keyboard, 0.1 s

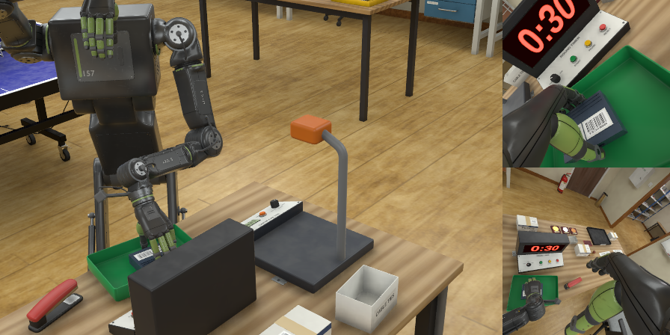R -346 438 1544, 0 100 0, 4 0 -100, 96, tips 15 -12 123, 21 106 124, 4 106 125, -13 107 122, -28 104 102. L -291 973 1460, -1 100 -1, -56 0 83, 84, tips 16 1 125, 21 -97 126, 4 -98 125, -13 -98 121, -27 -93 108. Camera 1748, -2 45 90, 100 4 0

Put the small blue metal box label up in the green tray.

L> r4 z11 thumb 0 9 -1 index 0 -8 -1 middle 0 -9 0 ring 0 -11 0 little 1 -5 -2
